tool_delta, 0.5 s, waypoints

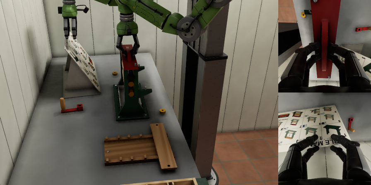R -340 465 1424, -5 100 -5, 12 -4 -99, 33, tips 19 -24 147, 18 24 147, -18 24 147, -18 -24 147. L -55 501 1268, 1 100 1, -99 1 -11, 7, tips 18 11 145, 18 -12 146, -18 -12 146, -18 11 146. Base. Camera 763, -1 49 87, 100 1 0

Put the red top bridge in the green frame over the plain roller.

R500500500500500500501t500500500i500500500m500501500r500500500 L500500500500500500505t500503500i500497500m500497500r500503500 B500500500
